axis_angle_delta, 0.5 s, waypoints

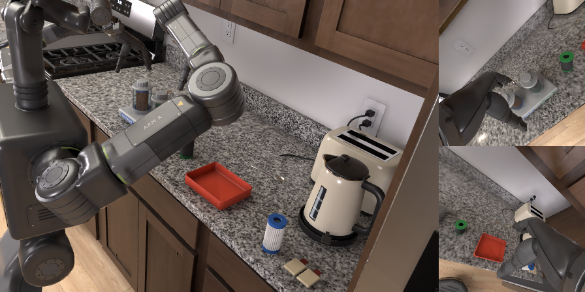R 433 54 1270, 0 0 -100, 100 0 0, 96, tips 15 -12 123, 21 106 124, 4 106 125, -13 107 122, -28 104 102. L 395 451 1174, 0 0 -100, -100 0 0, 96, tips 15 12 123, 21 -106 124, 4 -106 125, -13 -107 122, -28 -104 102. Base. Camera -110 -849 1702, 50 70 -51, 85 -52 11

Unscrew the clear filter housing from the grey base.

right position: 0.0 0.0 0.0
left position: 2.1 7.3 -1.2; rotation: -0.25 0.00 -0.97 8.9
